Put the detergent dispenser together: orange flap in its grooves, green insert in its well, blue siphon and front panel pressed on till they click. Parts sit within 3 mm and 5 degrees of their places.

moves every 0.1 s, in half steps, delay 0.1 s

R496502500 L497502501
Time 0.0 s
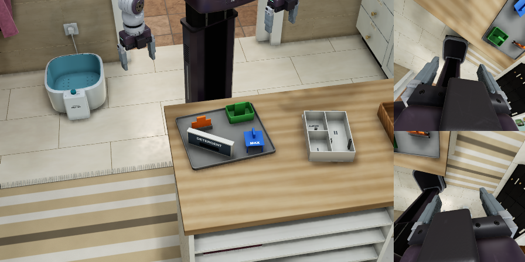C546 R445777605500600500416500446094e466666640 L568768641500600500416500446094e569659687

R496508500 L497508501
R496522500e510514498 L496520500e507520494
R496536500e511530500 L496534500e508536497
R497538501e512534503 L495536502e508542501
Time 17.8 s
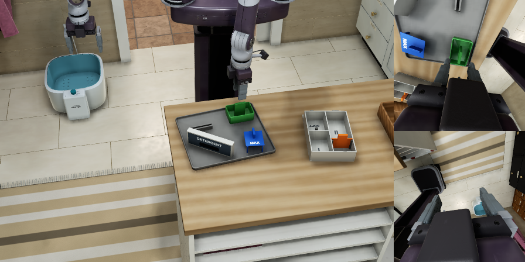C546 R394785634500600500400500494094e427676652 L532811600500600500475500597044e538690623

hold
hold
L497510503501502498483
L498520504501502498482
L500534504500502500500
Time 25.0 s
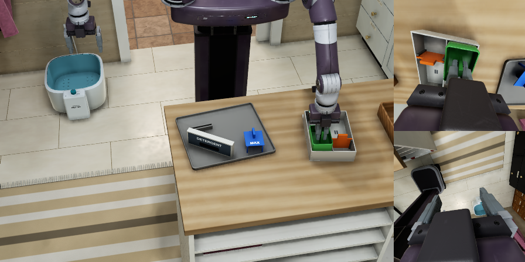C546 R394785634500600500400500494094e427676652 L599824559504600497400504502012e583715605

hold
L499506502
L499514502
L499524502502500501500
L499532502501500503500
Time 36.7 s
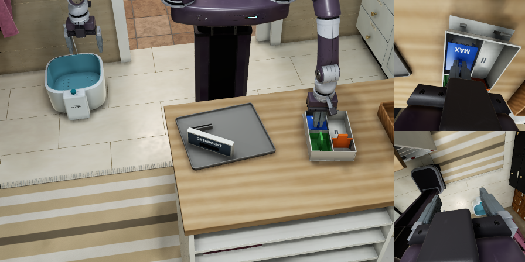C546 R394785634500600500400500494094e427676652 L600829579500600500600500497007e587710610

hold
L497502501
L497506501498500499518
hold
L497504503
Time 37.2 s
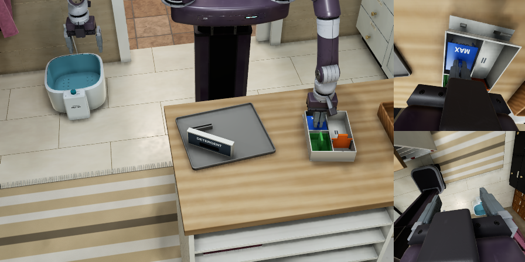C546 R394785634500600500400500494094e427676652 L600829578500600499600500497023e587710609

hold
L497500503
L497486503
L495470502501500498533
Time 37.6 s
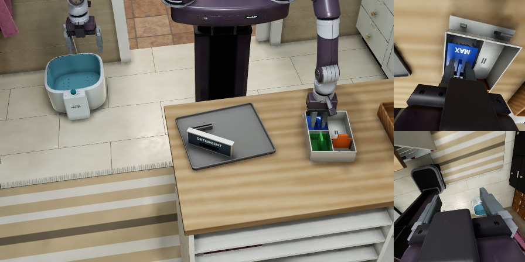C546 R394785634500600500400500494094e427676652 L599829579500600499600500497025e586709610

L487450499502506501500
L475436498502514501500
L446434494500530500500
L415446489502546501500
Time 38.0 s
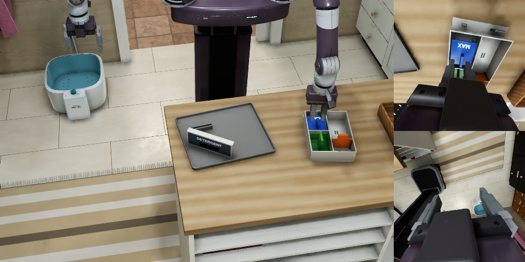C546 R394785634500600500400500494094e427676652 L596817578500600499599500489025e581699613

L391462484502562501500
L376478480502572501500
L371494480502574501500
L367500480502578501500
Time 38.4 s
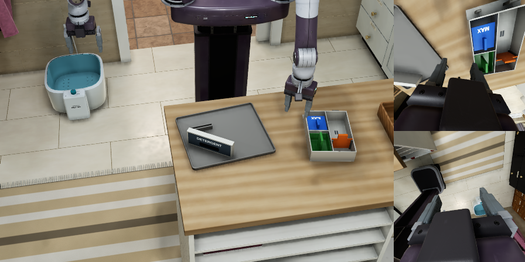C546 R394785634500600500400500494094e427676652 L572809574501600500583500445058e565696612

L364502481499578502500
L365504479499578502500
L367504480501578503500
L367506480501578503500
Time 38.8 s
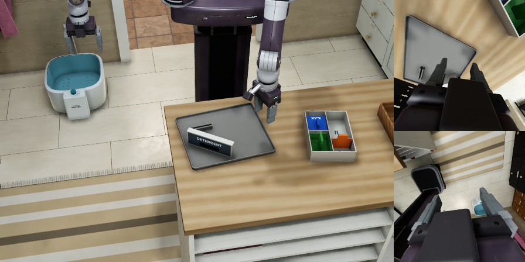C546 R394785634500600500400500494094e427676652 L544809569501600500539500408058e548701612

L367510478501576503500
L369514479501574503500
L381516482499568502500
L398518483499558502500
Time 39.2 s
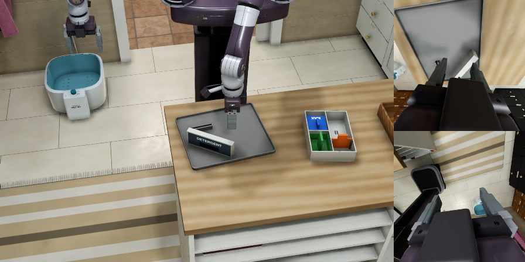C546 R394785634500600500400500494094e427676652 L516811564501600501484501401058e533712612

L429516488499540502500
L458512492499524502500
L478508495
L488504497499502502500
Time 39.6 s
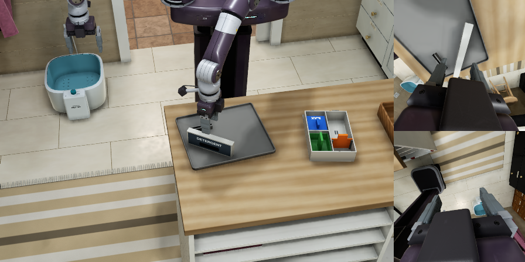C546 R394785634500600500400500494094e427676652 L504813562501600500458501409058e528720612

hold
hold
L496504498
hold
L497504497
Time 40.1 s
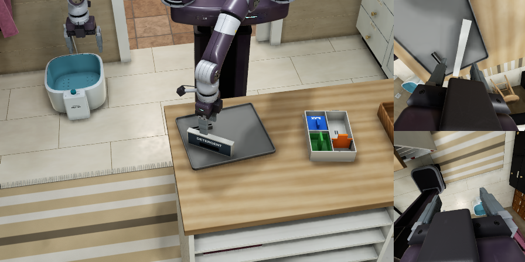C546 R394785634500600500400500494094e427676652 L503813562500600500458500409058e528720612

L497504497
hold
hold
L495512498500502500483
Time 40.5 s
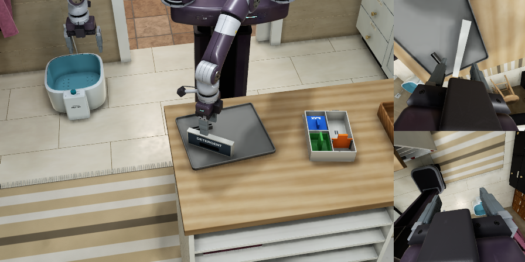C546 R394785634500600500400500494094e427676652 L503814562500600500458500409058e528721612

L496524498503502499481
L496536498
L497544497503500499500
L495546496501500498500
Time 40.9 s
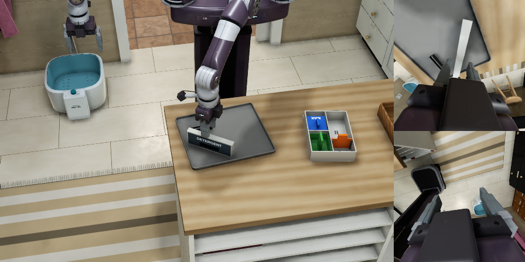C546 R394785634500600500400500494094e427676652 L503819562501600502457502410039e528725612

L495544498
L496532498
L495520498
L495510496
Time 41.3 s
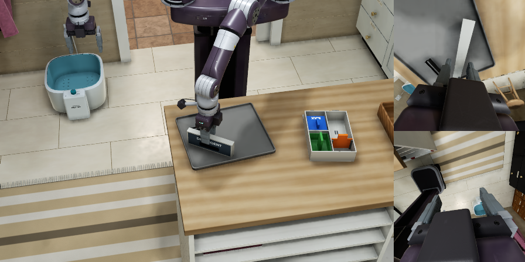C546 R394785634500600500400500494094e427676652 L503827562502600502457502410039e528734611

hold
hold
L495504498
L495504498500500500461
hold
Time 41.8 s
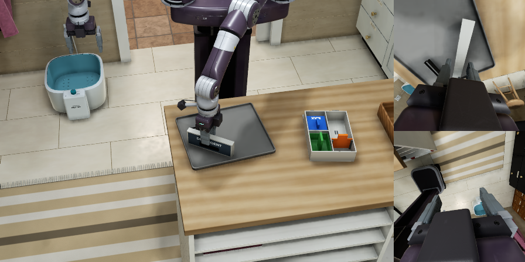C546 R394785634500600500400500494094e427676652 L503827562501600502457502410034e528735611

L496502498
hold
hold
hold
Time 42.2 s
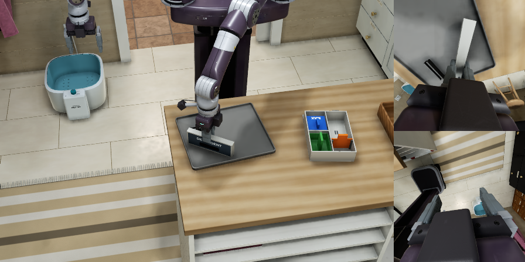C546 R394785634500600500400500494094e427676652 L503827562501600502457502410019e528735611

L495500498
L495492498
L496480498
L496456498
L498432499501502498500
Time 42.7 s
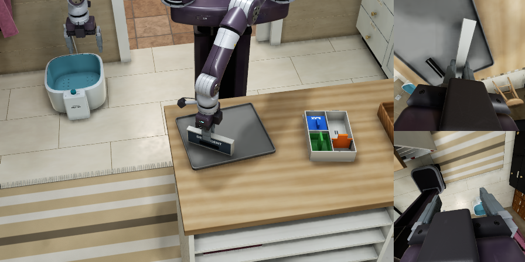C546 R394785634500600500400500494094e427676652 L503822562501600501457502410019e528729611

L513418501500510500500
L532420506499524502500
L563442515499546502500
L593466522500566500500
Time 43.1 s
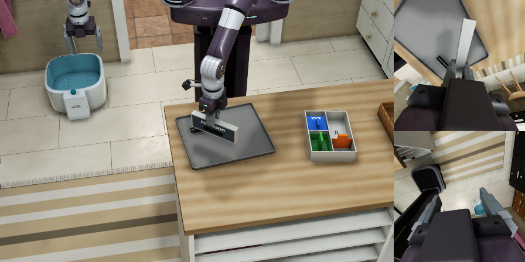C546 R394785634500600500400500494094e427676652 L511806563500600500441500420019e533710613

Re528480506 L614482529500580500500e579412500
L623492533500588500500
L624498535501588498500
L623502537502588496500
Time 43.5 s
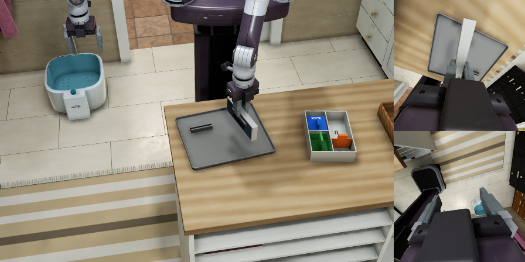C546 R395785634500600500400500494094e427676652 L534804569499600499407499463019e543698614

L623500539501588498500
L624500542501590498500
L623500544501590498500
L620502545501590498500
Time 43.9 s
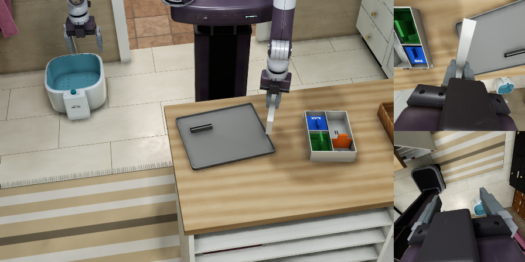C546 R394785634500600500400500494094e427676652 L565804579499600500407499537019e563688616

L618502546499588497500
L617502547499588497500
L615508551501588498500
L612516549501586498500
